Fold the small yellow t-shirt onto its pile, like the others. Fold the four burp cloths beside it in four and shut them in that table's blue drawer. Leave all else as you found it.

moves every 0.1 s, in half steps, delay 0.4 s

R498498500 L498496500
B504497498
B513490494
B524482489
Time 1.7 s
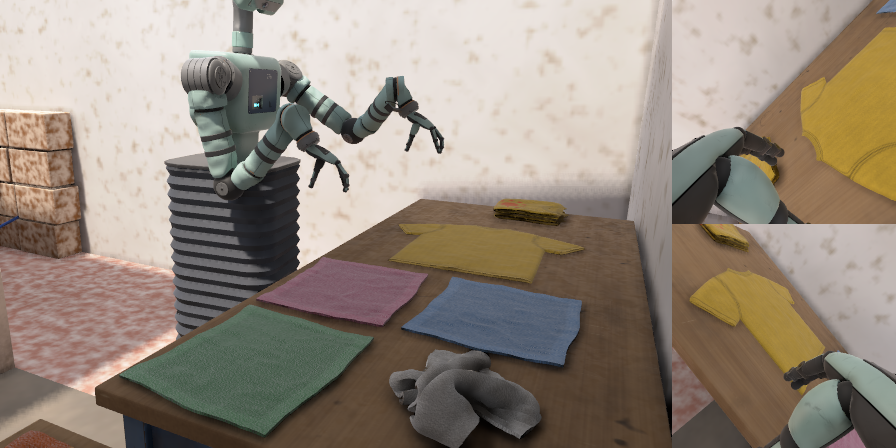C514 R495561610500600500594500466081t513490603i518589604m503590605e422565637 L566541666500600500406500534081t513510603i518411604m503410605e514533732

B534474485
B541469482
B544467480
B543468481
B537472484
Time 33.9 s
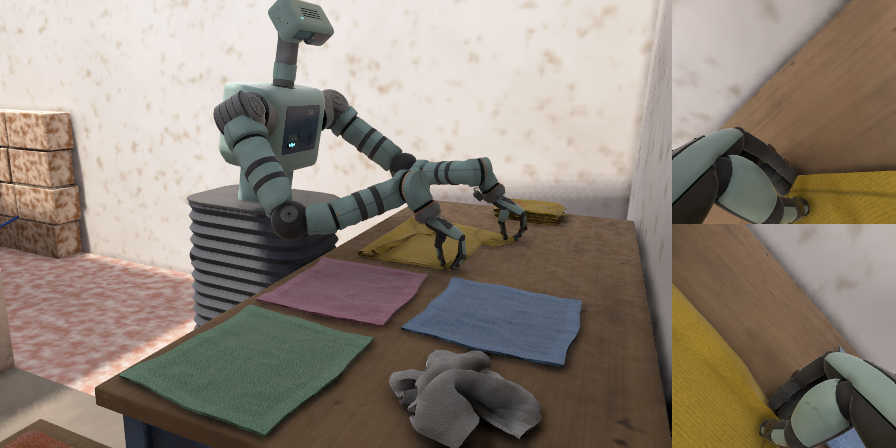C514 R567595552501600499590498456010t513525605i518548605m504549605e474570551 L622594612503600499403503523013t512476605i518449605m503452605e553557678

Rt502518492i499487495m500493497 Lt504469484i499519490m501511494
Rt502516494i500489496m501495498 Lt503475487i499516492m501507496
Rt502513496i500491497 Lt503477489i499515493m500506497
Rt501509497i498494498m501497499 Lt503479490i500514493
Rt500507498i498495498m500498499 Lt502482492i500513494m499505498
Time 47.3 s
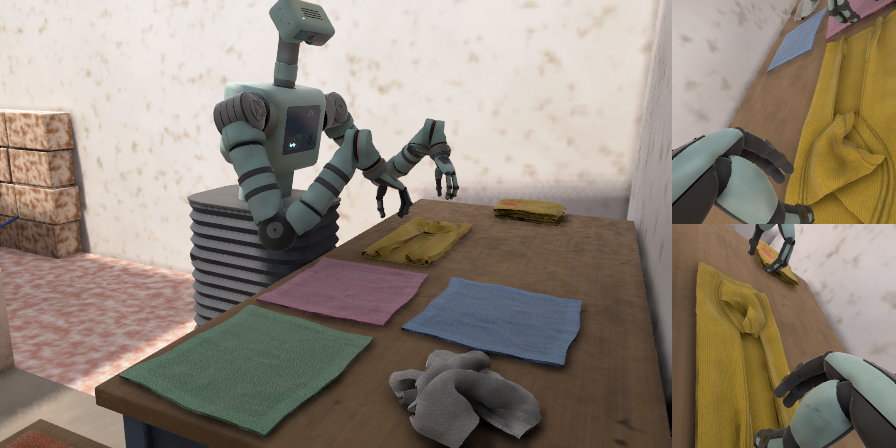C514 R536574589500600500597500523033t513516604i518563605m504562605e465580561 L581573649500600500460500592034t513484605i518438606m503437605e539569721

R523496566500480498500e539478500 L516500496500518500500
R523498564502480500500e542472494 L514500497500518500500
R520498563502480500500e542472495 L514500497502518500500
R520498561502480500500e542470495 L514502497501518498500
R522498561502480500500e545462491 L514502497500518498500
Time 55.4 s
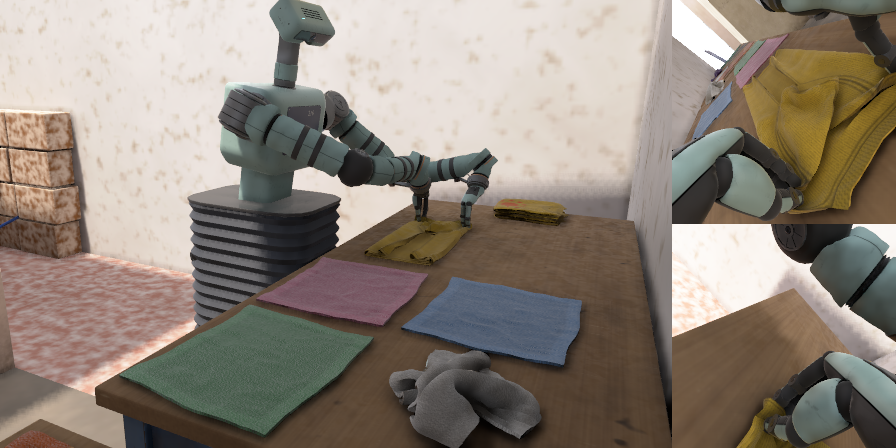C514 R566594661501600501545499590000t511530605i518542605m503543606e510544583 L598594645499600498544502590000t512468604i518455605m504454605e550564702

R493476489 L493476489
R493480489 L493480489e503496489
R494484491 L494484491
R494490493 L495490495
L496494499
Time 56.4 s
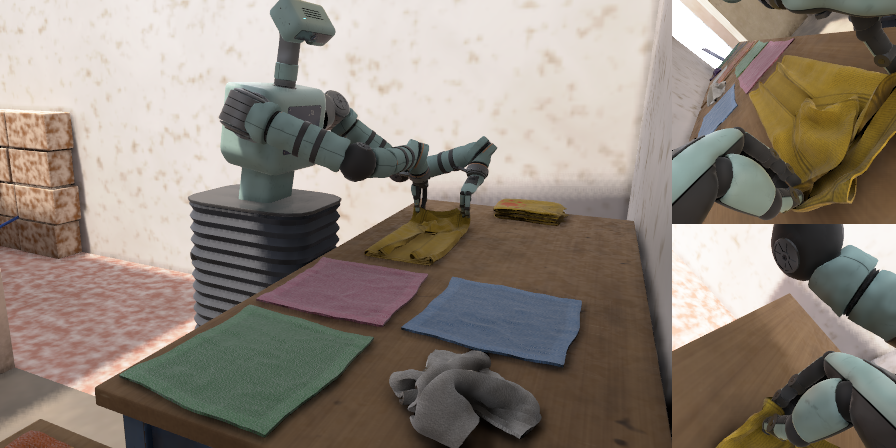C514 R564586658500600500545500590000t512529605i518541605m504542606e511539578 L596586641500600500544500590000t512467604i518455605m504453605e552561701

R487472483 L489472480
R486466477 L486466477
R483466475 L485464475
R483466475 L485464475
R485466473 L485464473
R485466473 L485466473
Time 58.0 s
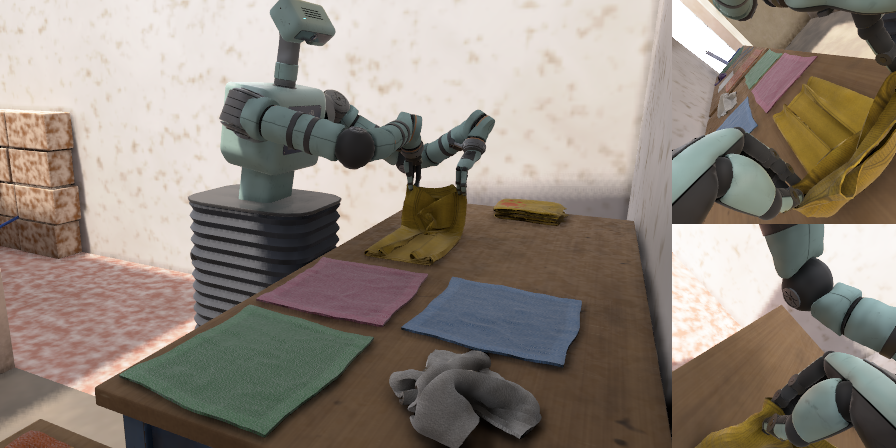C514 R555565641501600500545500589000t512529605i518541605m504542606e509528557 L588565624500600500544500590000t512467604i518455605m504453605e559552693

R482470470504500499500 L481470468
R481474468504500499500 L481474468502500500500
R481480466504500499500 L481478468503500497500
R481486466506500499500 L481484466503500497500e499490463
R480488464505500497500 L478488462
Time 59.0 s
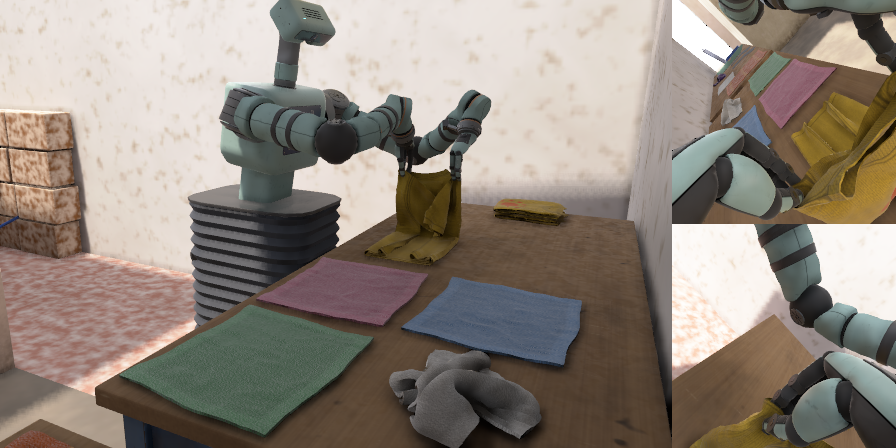C514 R547552623504600506545493589000t512529605i518541605m504542606e497523539 L579552606502600503544497590000t512467604i518455605m504453605e562543680

R479514466508500498500 L481512466503500497500
R479518466508500498500 L481514466503500497500
R481518468507500496500 L481518468504500499500e482506463
R483518467507500496500 L482518470503500497500
R484520469505500497500 L482520471503500497500
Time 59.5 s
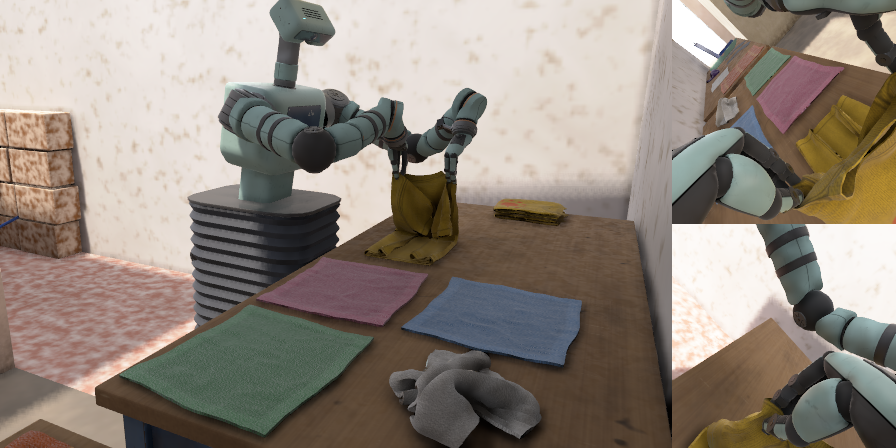C514 R542552614506599512544487589000t512529605i518541605m504542606e486527530 L574552597504600507544492589000t512467604i518455605m504453605e560541671

R482524471505500497500 L482522471503500497500
R483526473507500496500 L482524471503500497500e488496476
R485526473507500496500 L483526473503500497500e495488481
R485526473508500498500 L483526475503500497500e498486484
R485528475506500499500 L486526477503500497500e496488483
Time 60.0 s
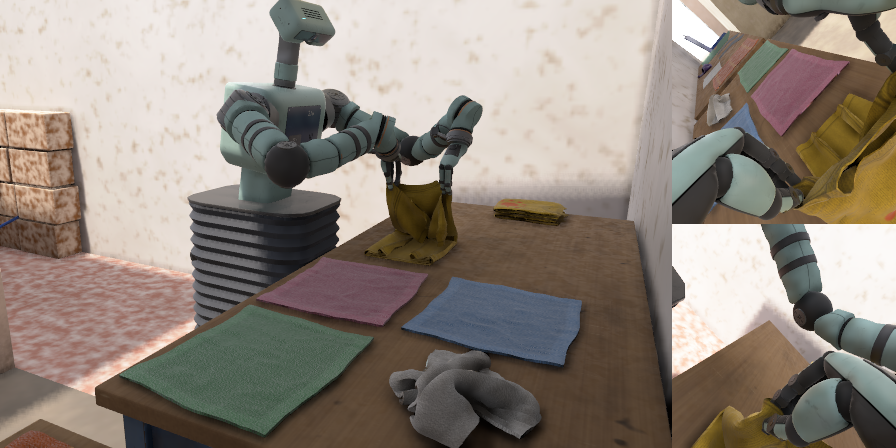C514 R537558603510598520544478587000t512529605i518541605m504542606e473534524 L569558586506599512544487589000t512467604i518455605m504453605e556542663

R486530477505500497500 L488528476504500499500e490494478
R486530477505500497500 L488528476504500499500e483500473
R488530476507500496500 L486528477503500497500e481502474
R486530479507500496500 L486528479e480500476
R486530479505500497500 L487530481501500498500e479502474
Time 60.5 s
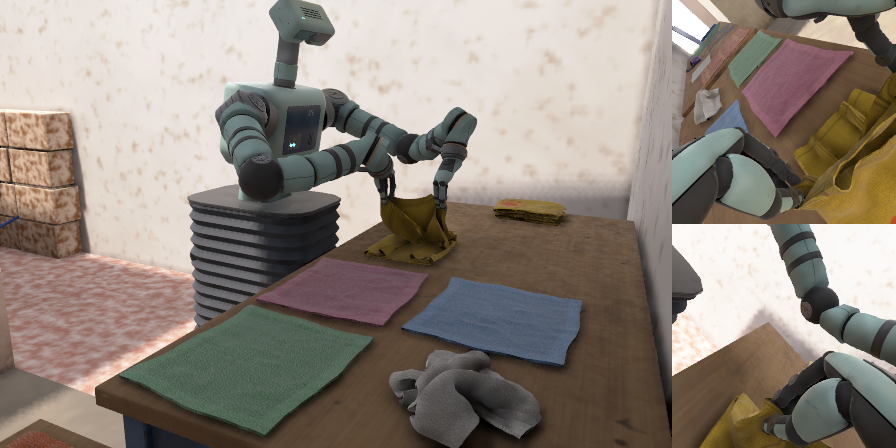C514 R533566595513596527543470585000t512529605i518541605m504542606e460541521 L565567578508598516544482588000t512467604i518455605m504453605e554539658

R489532480503500497500 L485532483503500497500
R489534482503500497500 L487532483
R489532482506500499500 L489530482501500498500
R490530486506500499500 L490528486503500497500
R493526489 L493524489
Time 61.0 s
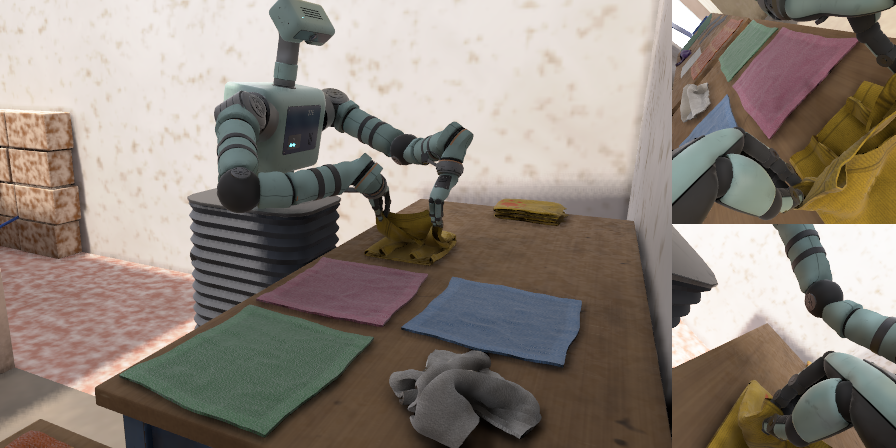C514 R529576588517593533541463583000t512529605i518541605m504542606e449547522 L562576571510598520544478587000t512467604i518455605m504453605e549540651

R494520491501500498500 L494518493
R495512495 L493514498
R498506499 L496506499
hold
hold
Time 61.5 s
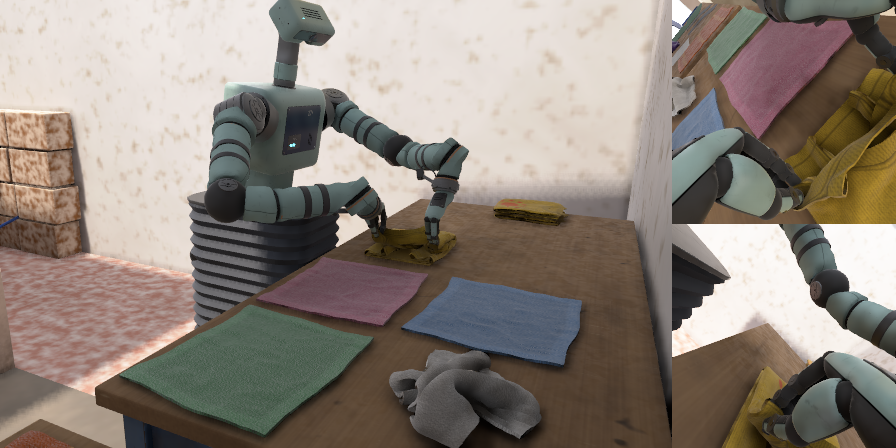C514 R527585583518591537541459582000t512529605i518541605m504542606e443553524 L560585566511597523543475587000t512467604i518455605m504453605e544540645

L499496504502500500500
hold
hold
hold
hold
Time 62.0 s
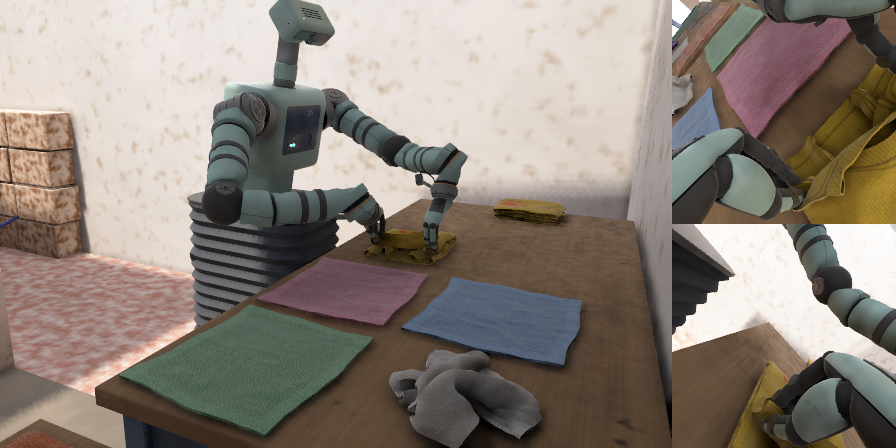C514 R526587582519591538540458581000t512529605i518541605m504542606e441554525 L559587565511597523543475587000t512467604i518455605m504453605e543540643

R499496504 L497496505
R500496506 L498496507
hold
hold
hold
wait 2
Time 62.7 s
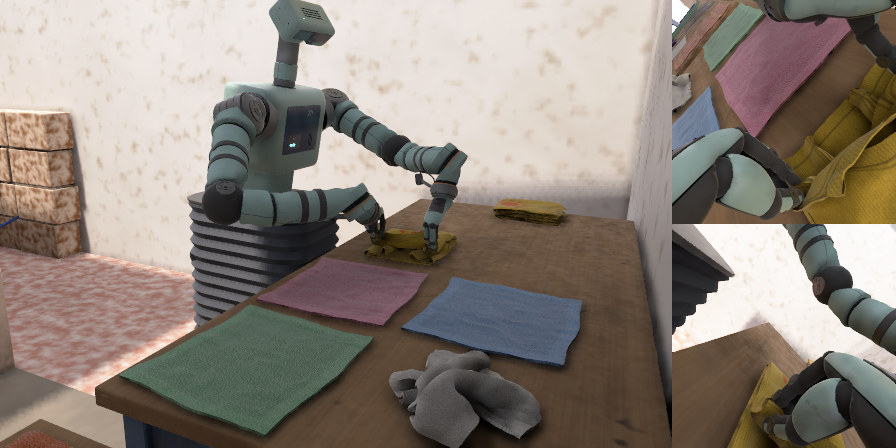C514 R526587582519591537540458581000t512529605i518541605m504542606e442554525 L559587566512597524543474586000t512467604i518455605m504453605e543540643

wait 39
R498500500 L498498500
R498500499 L496500499
R495502495 L495500497e500488494
R494502493 L495502495e500484492
R495502495 L495502495e495486487
R495502495 L495500495e491486488
R495502495500500500500 L495500497e493488489
L496500499e496490491
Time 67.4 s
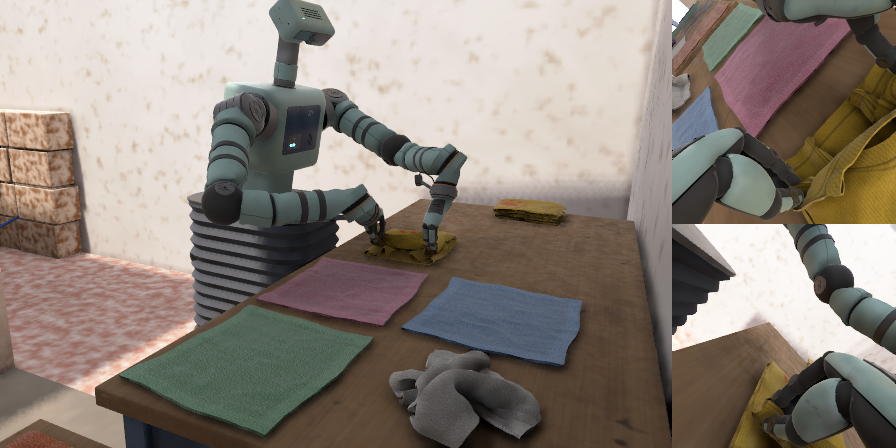C514 R526588582519591537540458581000t512529605i518541605m504542606e441554525 L559588565512596524543474586000t512467604i518455605m504453605e543539643

R498500500 L498498500
hold
hold
R499496502
hold
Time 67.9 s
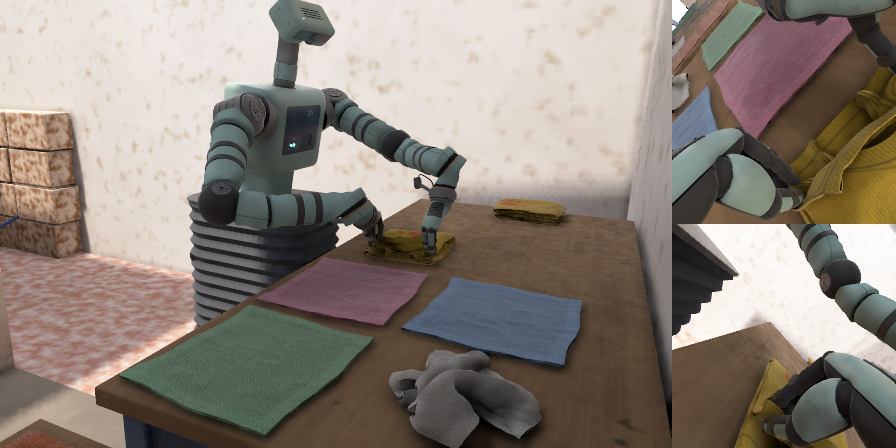C514 R525589580519591538540458581000t512529605i518541605m504542606e439554525 L558589563512596524543474586000t512467604i518455605m504453605e542536641

Ri500498500
Rt501500500i500501501m500502500 Lt501502500i500499500m500498500
Rt501494500i500510502m500510501 Lt500508501i500491501m500492501
Rt501489499i500518501m500513499 Lt500514500i500485500m500486500
Rt500489499i500518500m500516499 Lt500514500i500485500m500487500
Ri500514499m500512499
Rt500496500i500507498
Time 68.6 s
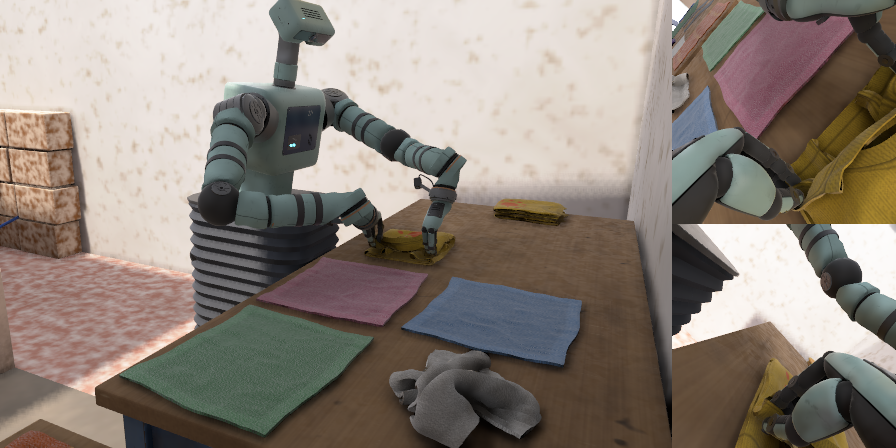C514 R525589580519591538540458581001t512529605i518542605m504543606e439554525 L558589563512597524543474586001t512468604i518455605m504453605e542535640

hold
hold
hold
hold
hold
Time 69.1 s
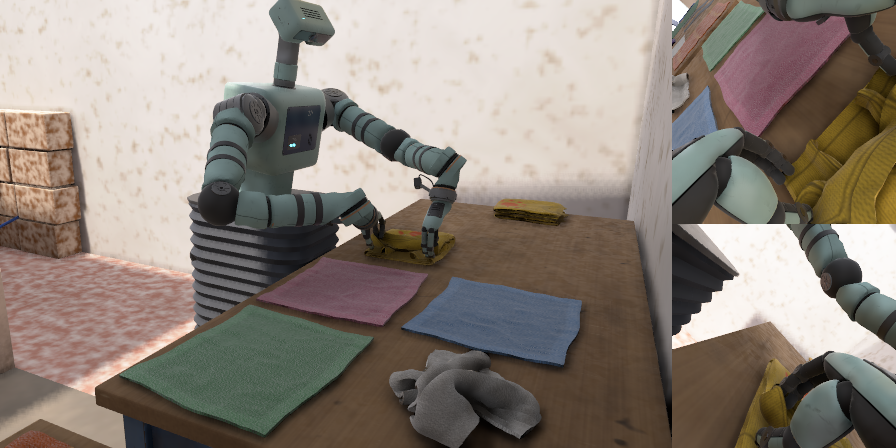C514 R525589580519591538540458581031t513517604i518561606m503561605e439554525 L558589563512597524543474586031t513483605i518439606m503439605e542535640

hold
R498496500496500501500 L497494503496500501500
R495494497493500504500 L496492499493500504500
R494492493489500507500 L494494493489500505500
R493494489484502508500 L491496490487498505500e505500505
R493498487482502509500 L491496490487498505500e505498505
R491496488482502509500 L491496490489496505500
R491496488482504509500 L491498490489496505500
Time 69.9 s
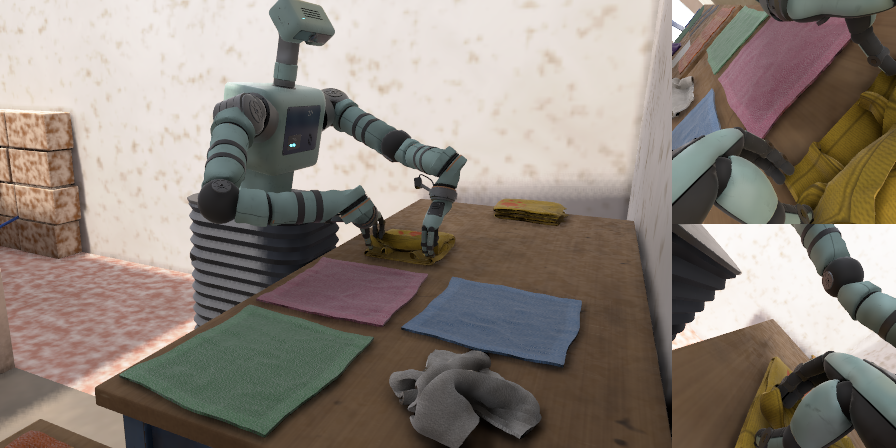C514 R524589579517592534541462583032t513517604i518561605m503562605e440553524 L557589562510597520543478587032t513483605i518439606m503438605e542536641

R493498487484504508500 L491498490489496505500
R493496487484506508500 L491496488491494504500
R490496486482508511500 L490494486491490504500
R490494486482510511500 L489494488491488504500
R490494486484514510500 L489494488490486502500
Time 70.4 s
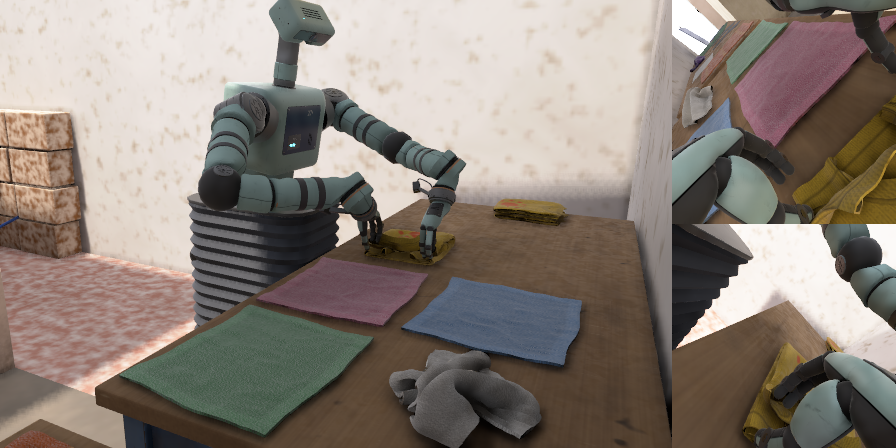C514 R522589574510598518546480586032t513517604i518561605m503562605e441545520 L555589557505599509542490590032t513483605i518439606m503438605e543537643

R493492489489514507500 L492492492492486502500
R494492491493514504500 L495492497496486501500
R494490493496516501500 L498492500498488500500
R495486495500518500500 L499486502498488500500
R495482497500518500500 L499480502500488500500
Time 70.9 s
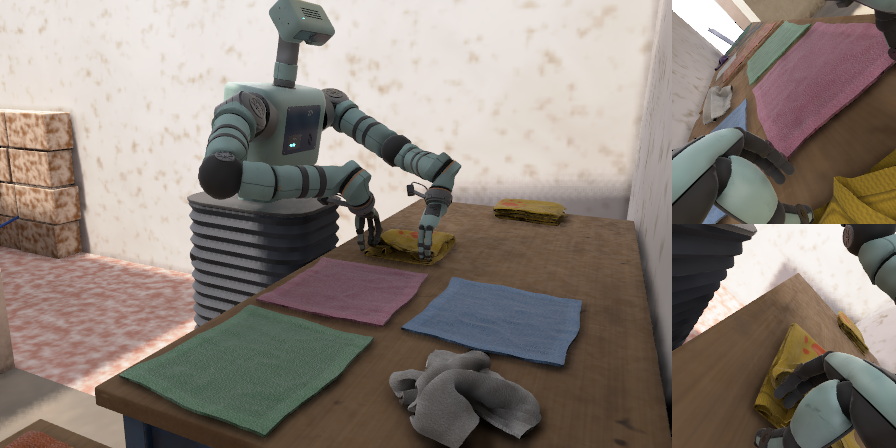C514 R519589569501600502556497583032t513517604i518561605m503562605e442538518 L553588553501600501532499595032t513483605i518439606m503438605e543540644

R495478497500518500500 L499478502500488500500
R493474498500520500500 L499474504500488500500
R494470500500520500500 L499468504500488500500
R496470499500520500500 L500468502500488500500
R498472500500518500500 L500470502500490500500
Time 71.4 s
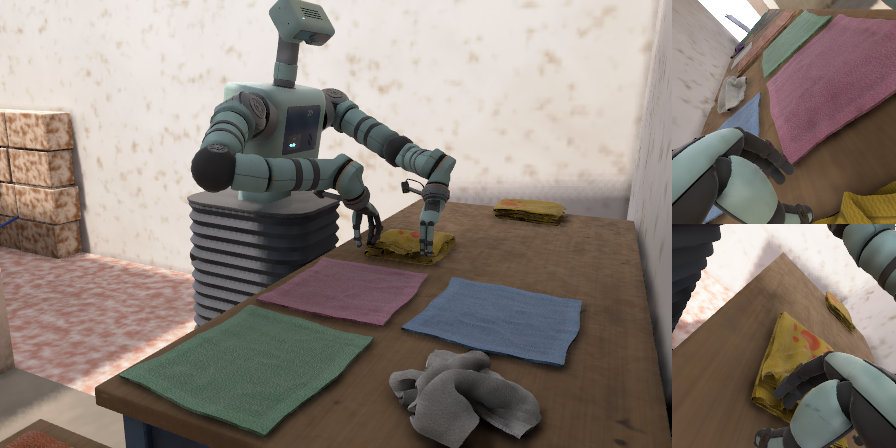C514 R518585567501600500569500573032t513517604i518561605m503562605e439535516 L552585552500600500520500598032t513483605i518439606m503438605e545540646

R499476502500514500500 L500474502500494500500
R499480502500512500500 L499480502500494500500
R499486502 L499488504
R499492502500502500500
hold
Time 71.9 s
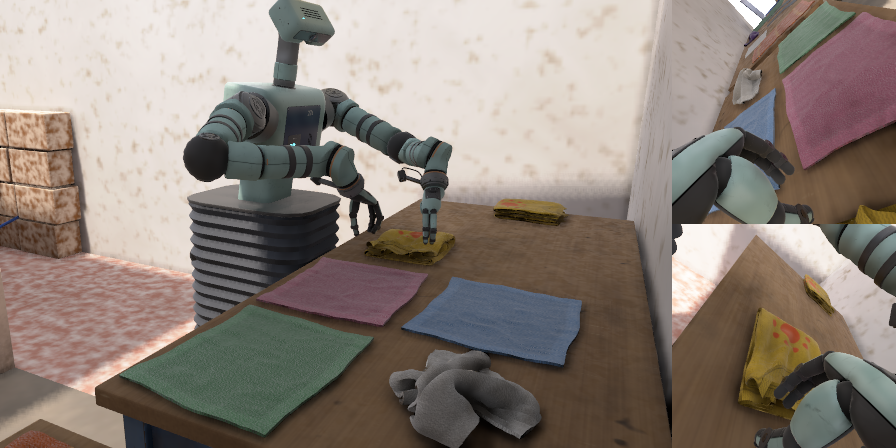C514 R517579566501600500580499560032t513517604i518561605m503562605e436529515 L553579552500600500510500599032t513483605i518439606m503438605e547538647

L499496502
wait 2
R501498504 L501496504 B500501498
R503498503498498500500 L503496505 B499501497
R505496503 L506496507498498500500 B499502495
R507496502500498500500 L508496508500496498500 B499502494
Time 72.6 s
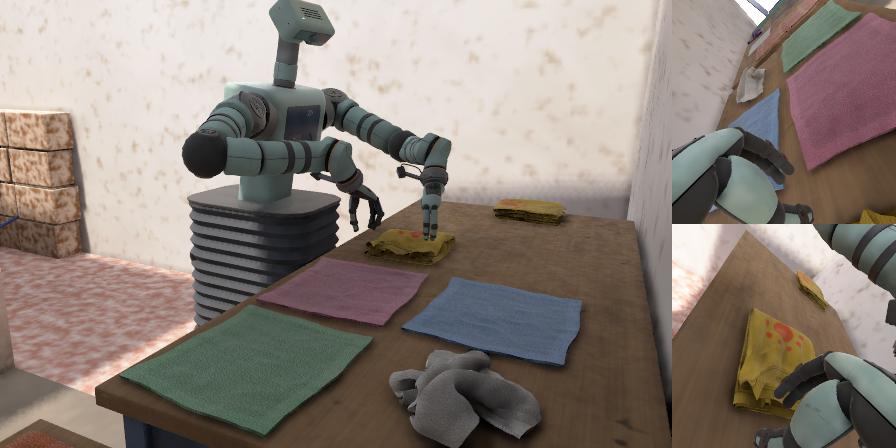C514 R517576566501600500583499555032t513517604i518561605m503562605e436527515 L553576552500600500508500600032t513483605i518439606m503438605e548537647

R509496504500496500500 L508496508500496500500 B499503492
R509498504500496500500 L510498508500496500500 B498504491
R511498503500496500500 L513498509500496500500 B498504490
R513496503500496500500 L515496511500496500500 B498504489
R513496503500496500500 L517496510500494500500 B498505487
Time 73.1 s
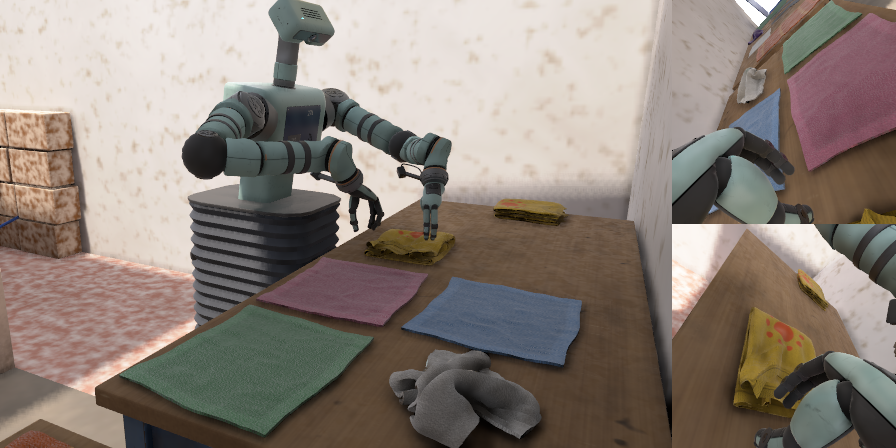C514 R517576566500600500583500555032t513517604i518561605m503562605e435528516 L553576552500600500508500600032t513483605i518439606m503438605e549537648

R516498504500494500500 L519496512500494500500 B497506485
R517496504500494500500 L520496514500494500500 B497506484
R517496504500494498500 L520496514498494500500 B497506484
R519496503500492498500 L524496513498492499500 B497507483
R521496503498492500500 L526496512500492498500 B496508481
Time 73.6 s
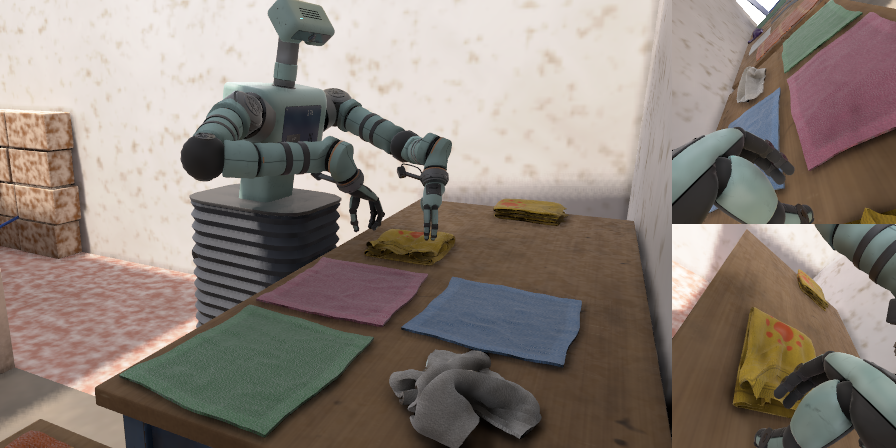C514 R517576566500600500583500555032t513517604i518561605m503562605e433530519 L553576552500600500507500600032t513483605i518439606m503438605e550537648

R522498505498492500500 L524496514500492500500 B496508480
R524498504500492500500 L525496516500492500500 B496508480
R524496504500492500500 L527496516500492500500 B496508479
R526496504500492500500 L529496515500492500500 B496508478
R526498504500492500500 L531496515500490500500 B496509478
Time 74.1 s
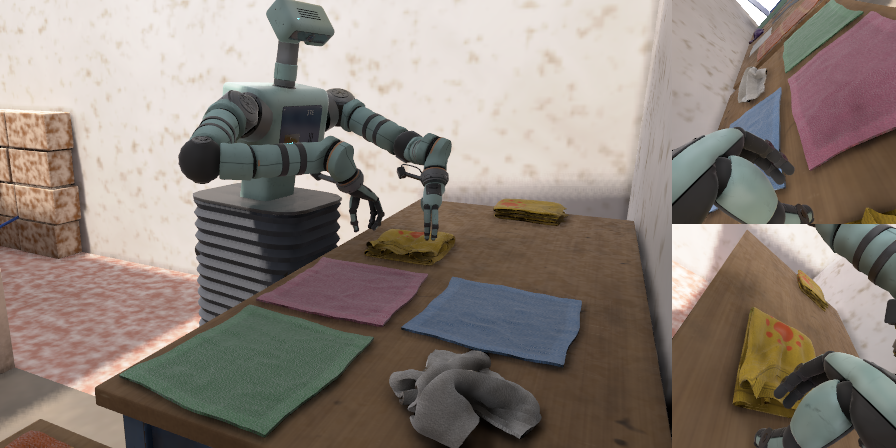C514 R517576566500600500583500556032t513517604i518561605m503562605e431532525 L553576552500600500507500600032t513483605i518439606m503438605e552537648

R526496504500490498500 L531498517500490500500 B496509477
R526496506500490498500 L532498519500490500500 B496509477
R526496506498490500500 L531496517500490500500 B496509477
R526496506500490500500 L529496515500492500500 B496510476
R528496503500492498500 L531496517500492500500 B495510475
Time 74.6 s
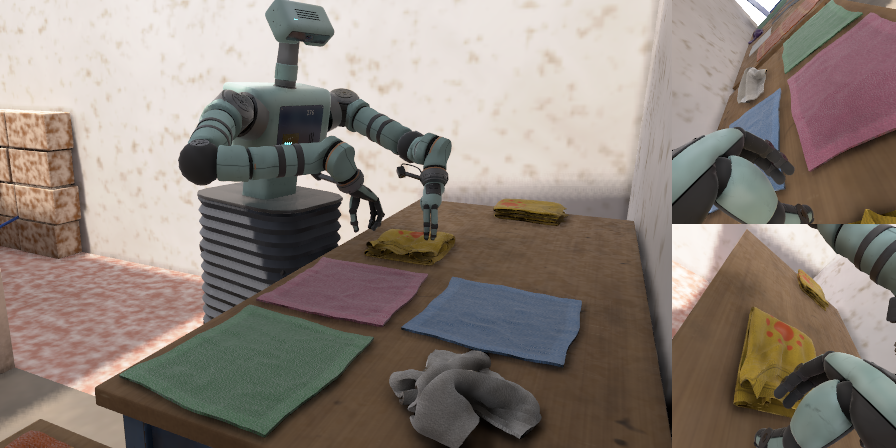C514 R517577566500600500583500555032t513517604i518561605m503562605e429534532 L553576552500600500507500600032t513483605i518439606m503438605e555537648

R528498503500492500500 L534496518500490500500 B495509476
R528496505500490500500 L532496519500490500500 B496509476
R528498505498490500500 L531498517500490498500 B496509476
R528498503498490500500 L531498515500490500500 B496509476
R526496504500492498500 L531496517500490500500 B496509477
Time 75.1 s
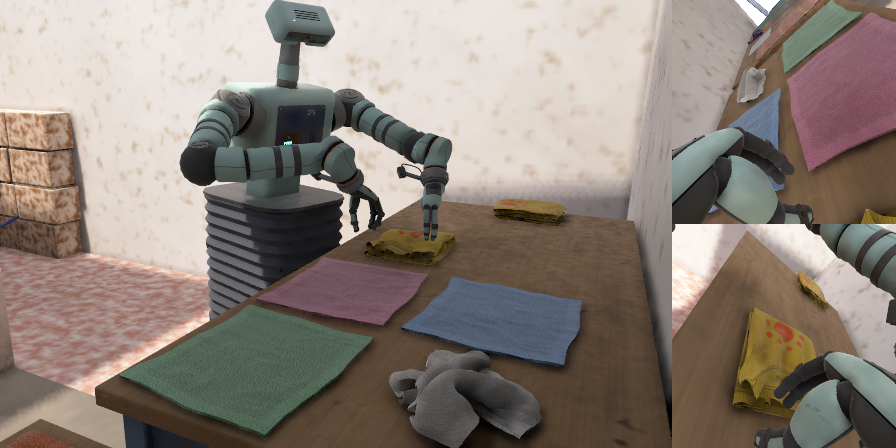C514 R517576566500600500583500556032t513517604i518561605m503562605e427536541 L553576551500600500508500600032t513483605i518439606m503438605e559538648

R526496504500492498500 L529496517500490500500 B495509478
R526496506500490500500 L529496515500492500500 B495509478
R524496506500492500500 L529496515500492500500 B496509478
R523496502498492500500 L529496515500492500500 B497509479
R523498502500492500500 L528498513500492500500 B496508480
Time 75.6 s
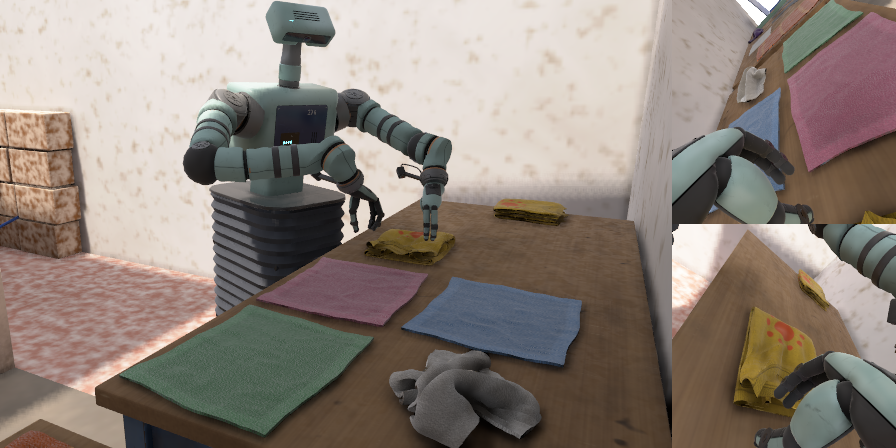C514 R517577565500600500583500556032t513517604i518561605m503562605e426537549 L553576551500600500507500600032t513483605i518439606m503438605e563538648

R523498502500492500500 L526498512500492500500 B496507480
R519496503500492498500 L522496513500492498500 B497507481
R517496504500494498500 L522496513500492498500 B497507482
R519496503498494500500 L522498513500494500500 B497507483
R517496504498494500500 L520496514500494500500 B497506485
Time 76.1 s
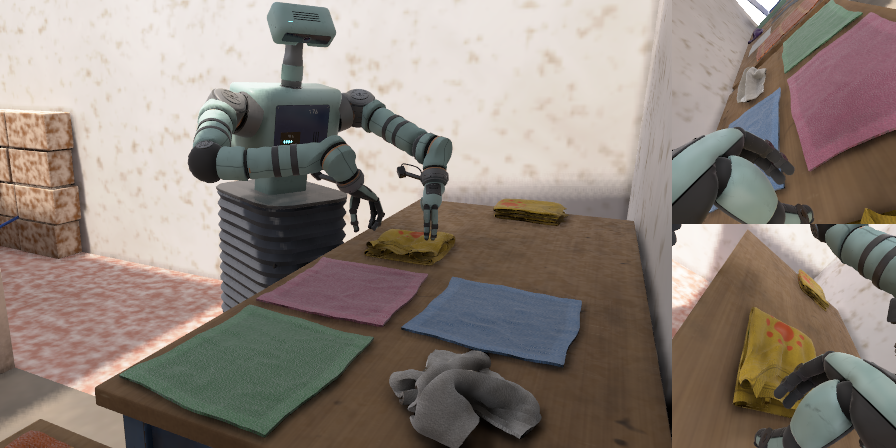C514 R517577566500600500583500556032t513517604i518561605m503562605e427537557 L553576552500600500507500600032t513483605i518439606m503438605e566538647

R517498504500494500500 L519496512500494500500 B497505486
R513498503500496500500 L517496508500494500500e510494506 B497505487
R511496503500496500500 L514496507500496500500e507494504 B498505488
R511496501500496500500 L512496507500496500500 B498504490
R511498501500496498500 L512496507 B498504491
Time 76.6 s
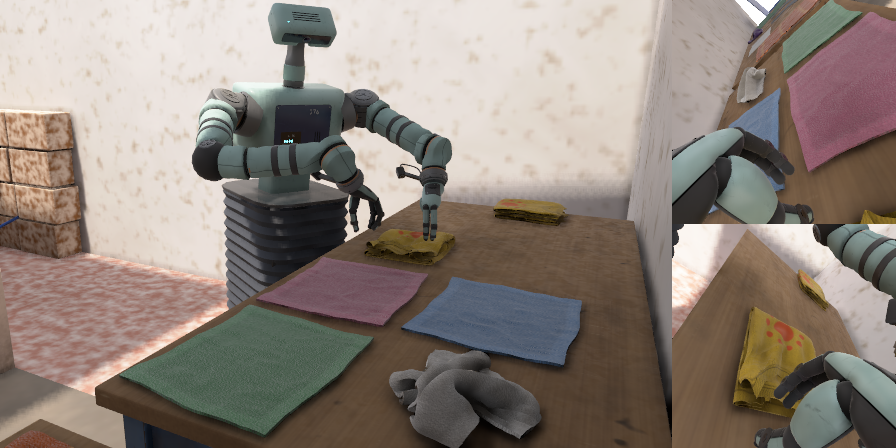C514 R517576566500600500583500556032t513517604i518561605m503562605e428537564 L553576552500600500507500600032t513483605i518439606m503438605e569539647

R507498502 L508498508500498500500 B499503492
R505496503500498500500 L506496507500498500500 B499502494
R504496501 L505496503500498500500 B499502495
R502496501500498500500 L503496503
R501496504 B500501498
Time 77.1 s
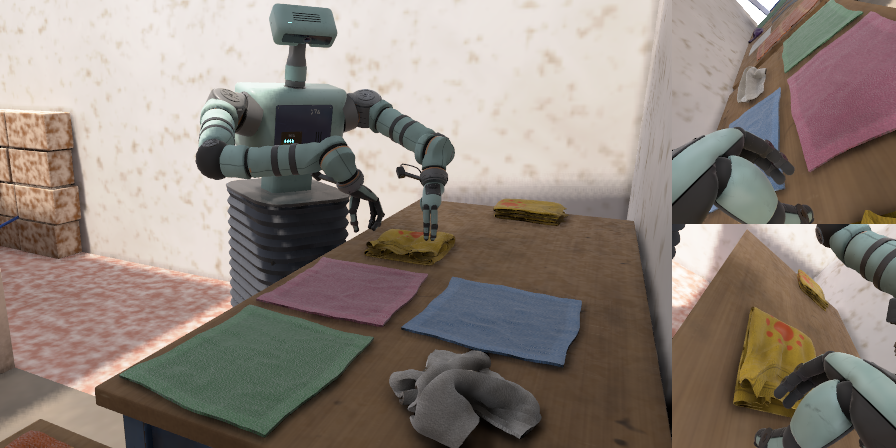C514 R517577566500600500583500556032t513517604i518561605m503562605e428537568 L553576551500600500507500600032t513483605i518439606m503438605e571538646

hold
hold
hold
R499496504500508500500t500498500i500503500m500503500 L499496504500504500500t500502500i500497500m500497500
R501496506500516500500 L500496506500510500500
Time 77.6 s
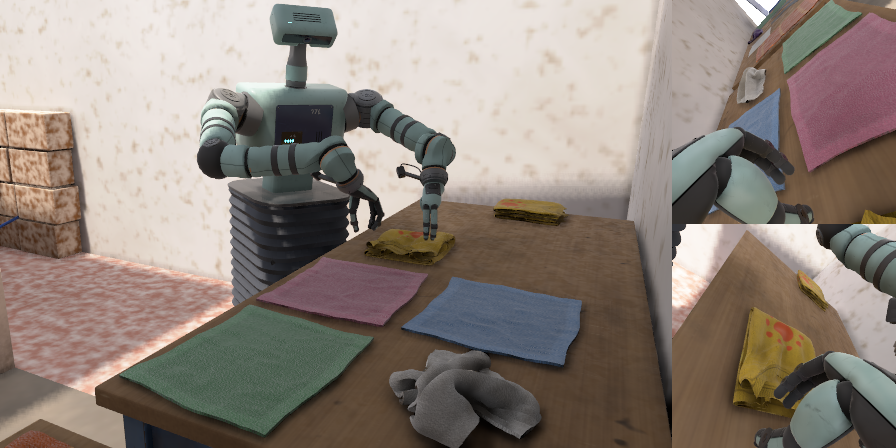C514 R517576565500600500583500556032t513517604i518561605m503562605e429537569 L553576551500600500508500600032t513483605i518439606m503438605e572538646

R504498507500524500500 L500496508500516500500m500498500
R504498509500530500500 L502496508500518500500
R502496510500534500500t500499500 L502498508500518500500
R502496510500534500500 L501498510498520500500
R502498510500532500500 L501496510498520500500
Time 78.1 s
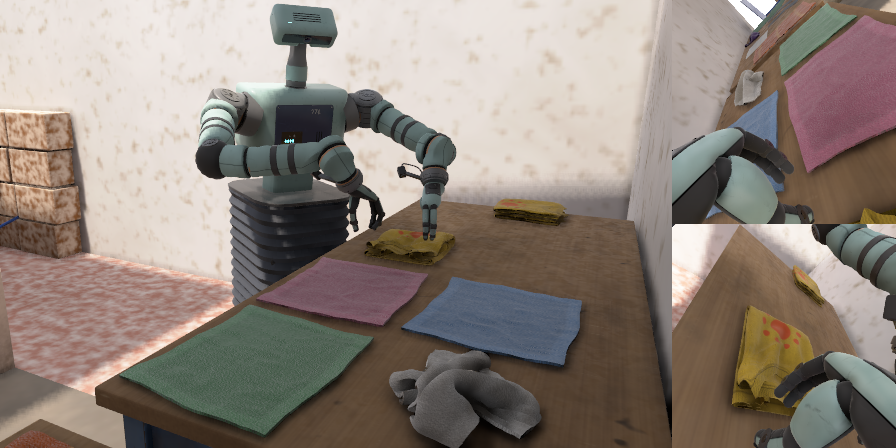C514 R517576566500600501585500552034t513516604i518563605m503563605e428537569 L553576552500600500510500599034t513484605i518437606m503437605e573538646

R504498509500532498500 L500496508500518500500
R504498509500534498500 L502498508500516500500
R502498510500534500500 L500498508500516500500
R504498509500532500500 L500498508500516500500
R504498509500532500500 L500498508500514500500
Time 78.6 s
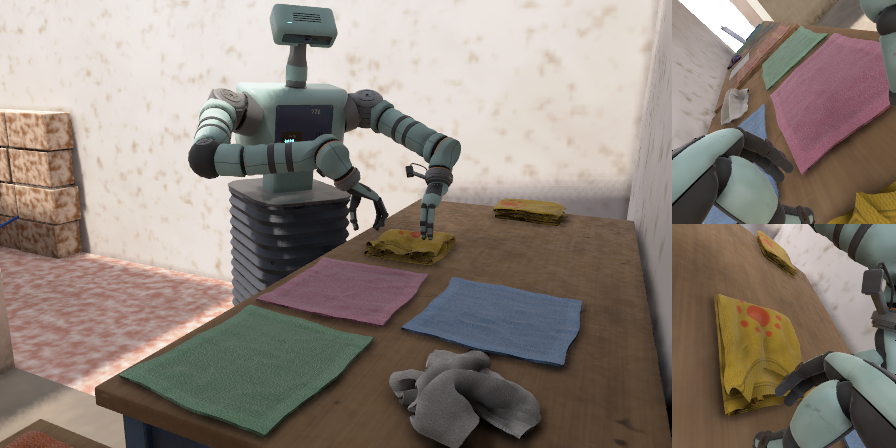C514 R518576568500600500598500522037t513515604i518564605m503564605e424537569 L553576554500600500530500596037t512485605i518436606m503436605e574538648

R502498510500534500500 L502498508500514500500
R502498508500534500500 L502498508500514500500
R502498508500532500500 L500498508500514500500
R504498509500532500500 L500498508500512500500
R504498509500534500500 L502498508500512500500
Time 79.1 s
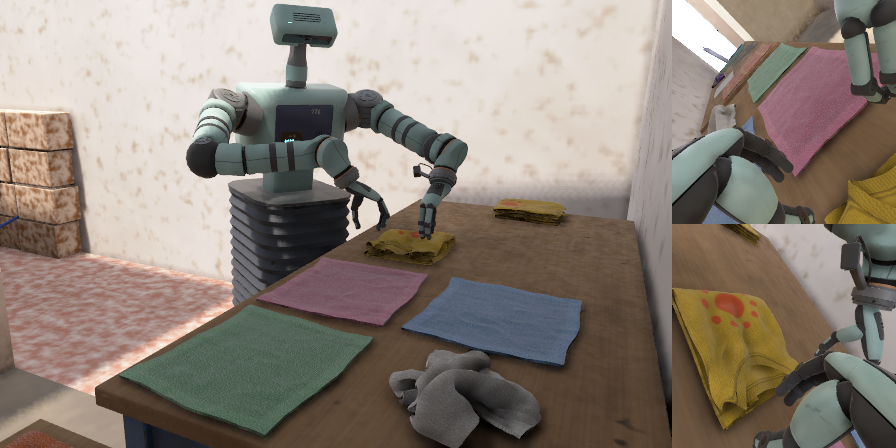C514 R520577570501600500599499490037t513515604i518564605m503564605e423536569 L554577555500600500544500590037t512485605i518436606m503436605e574539648

R502498508500534500500 L502498508500512500500
R502500508500532500500 L500498508500510500500
R502500510500532502500 L500498508500508500500
R502498508500534502500 L502500508500508500500
R502498508500534500500 L502500508500508500500
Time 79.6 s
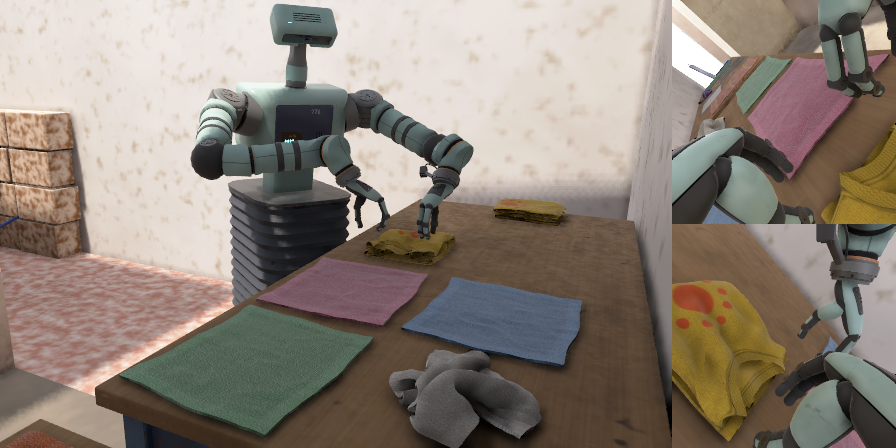C514 R521577571501600500592499462037t513515604i518564605m503564605e426537569 L554577557500600500554500584037t512485605i518436606m503436605e573539648

R502500508500532500500 L500500508500508498500
R502500508500532500500 L500500508500506500500
R502500508498534500500 L500500508500506500500
R502500508498534500500 L502500508500506500500
R502500508500532500500 L502500508500504500500
